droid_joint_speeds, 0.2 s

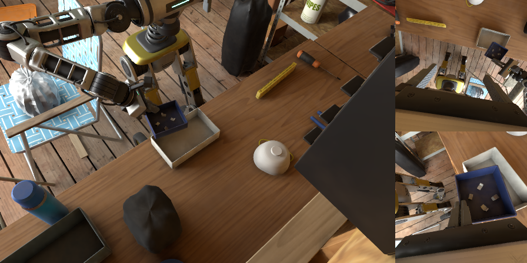R joints 32 100 -34 126 126 -60 -56, 326 -267 990, 13 59 -80, 97 -23 -1, 2. L joints 151 -1 -107 60 151 -108 61, 340 -30 1297, 0 0 -100, 0 -100 0, 110. Torso joints 390. Camera 806 -531 1733, -37 37 -85, 63 78 6

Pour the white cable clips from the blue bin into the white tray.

[-0.04, -0.05, 0.28, 0.18, -0.13, -0.05, 0.97, 1.00, 0.00, 0.00, 0.00, 0.00, 0.00, 0.00, 0.00, 0.00, 0.000]
